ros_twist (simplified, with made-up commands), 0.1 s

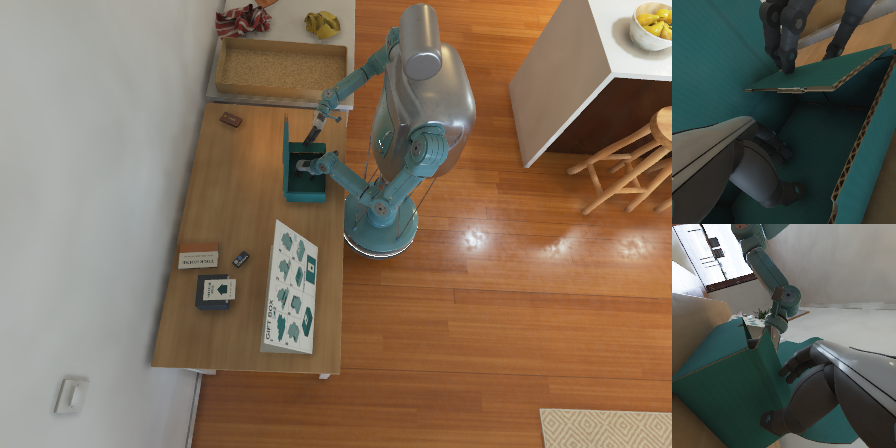R 411 -104 91, 60 48 -64, 12 74 66, 55, tips 15 12 125, 21 82 125, 4 82 126. L 431 21 17, -1 0 -100, -88 48 0, 36, tips 14 -20 124, 21 -70 125, 5 -71 125. Base. Camera 499 929 1544, -10 -40 -91, -99 12 6

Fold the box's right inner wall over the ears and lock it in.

right_twist: {linear: {x: -0.003, y: 0.025, z: -0.028}, angular: {x: -0.40, y: -0.09, z: -0.03}}
right_gripper: {position: 0.055}
right_thumb: {thumb_x: 0.000, thumb_y: 0.000, thumb_z: 0.000}
right_index: {index_x: 0.000, index_y: 0.000, index_z: 0.000}
right_middle: {middle_x: 0.000, middle_y: 0.000, middle_z: 0.000}
left_twist: {linear: {x: 0.000, y: 0.000, z: 0.000}, angular: {x: 0.00, y: 0.00, z: 0.00}}
left_gripper: {position: 0.020}
left_thumb: {thumb_x: 0.000, thumb_y: 0.000, thumb_z: 0.000}
left_index: {index_x: 0.000, index_y: 0.000, index_z: 0.000}
left_middle: {middle_x: 0.000, middle_y: 0.000, middle_z: 0.000}
cmd_vel: {linear: {x: 0.000, y: 0.000}, angular: {z: 0.00}}
